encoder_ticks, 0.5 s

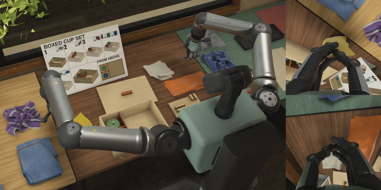R joints 111 33 -118 81 -70 14 -42, 648 -249 106, 14 0 -99, -99 -1 -14, 0, tips 0 -7 145, 23 2 146, 0 7 148, -23 2 146. L joints 140 71 -141 86 -84 21 -50, 479 539 144, 4 -12 -99, 86 50 -2, 0, tips 0 8 146, 23 4 144, 0 -9 149, -23 4 145. Torso joints 613. Base. Camera -522 673 1554, 55 -30 -78, -42 -91 5
3310,2421,701,2972,1248,2207,1567,0,0,-7,145,23,2,146,0,7,148,-23,2,146,3638,2853,445,3028,1091,2288,1482,0,0,8,146,23,4,144,0,-9,149,-23,4,145,613,0,0,2048

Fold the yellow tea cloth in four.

3312,2420,702,2972,1247,2208,1566,0,0,-4,144,23,2,146,0,4,147,-23,2,146,3651,2848,446,3109,1109,2286,1568,0,0,-2,141,23,4,145,0,2,145,-23,4,145,612,0,35,2048
